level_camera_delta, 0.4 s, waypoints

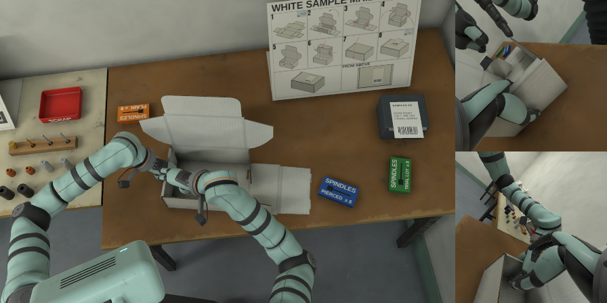R -232 1053 413, -28 95 16, -82 -33 47, 55, tips 13 2 105, 17 74 106, 3 67 105. L -270 1169 471, -7 100 1, -100 -7 6, 5, tips 13 -34 103, 18 -51 104, 3 -52 103. Base. Camera 1189, -8 90 43, 100 9 0

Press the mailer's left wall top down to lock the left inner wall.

R479506506502480503488t500505500i500495500m500492500 L499505501500500500495t501489496i500505498m500503499
